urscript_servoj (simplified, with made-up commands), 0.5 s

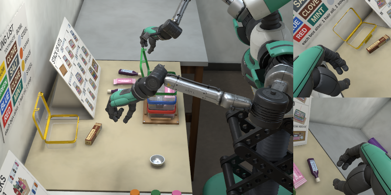R joints 132 37 -122 117 65 -107 130, 513 -231 180, 17 -29 -94, 48 -81 33, 27, tips 15 26 124, 24 68 125, 7 68 126, -10 40 66, -21 39 59. L joints 121 72 -104 94 95 -53 4, 597 339 206, 9 -4 -100, -94 32 -10, 15, tips 15 -32 124, 24 -62 125, 7 -62 125, -10 -40 66, -22 -39 59. Torso joints 202. Base. Camera 525 1580 1075, -1 -84 -54, -100 0 1
right: servoj([2.2999, 0.6523, -2.1223, 2.0351, 1.1374, -1.8755, 2.2621])
right: rq_move(183)
right: set_thumb([0.015, 0.026, 0.124])
right: set_index([0.024, 0.068, 0.125])
right: set_middle([0.007, 0.068, 0.126])
right: set_ring([-0.010, 0.040, 0.066])
right: set_little([-0.021, 0.039, 0.059])
left: servoj([2.1158, 1.2540, -1.8084, 1.6463, 1.6545, -0.9331, 0.0697])
left: rq_move(216)
left: set_thumb([0.015, -0.032, 0.124])
left: set_index([0.024, -0.062, 0.125])
left: set_middle([0.007, -0.062, 0.125])
left: set_ring([-0.010, -0.040, 0.066])
left: set_little([-0.022, -0.039, 0.059])
set_torso([0.202])
set_base([0.000, 0.000, 0.0000])

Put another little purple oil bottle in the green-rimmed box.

right: servoj([2.0883, 0.5298, -2.1170, 1.3676, 1.2889, -1.8512, 2.2525])
right: rq_move(161)
right: set_thumb([0.015, 0.022, 0.124])
right: set_index([0.024, 0.072, 0.125])
right: set_middle([0.007, 0.072, 0.126])
left: servoj([2.1167, 1.2545, -1.8077, 1.6467, 1.6549, -0.9349, 0.0695])
left: rq_move(214)
set_base([0.000, 0.000, -0.0001])
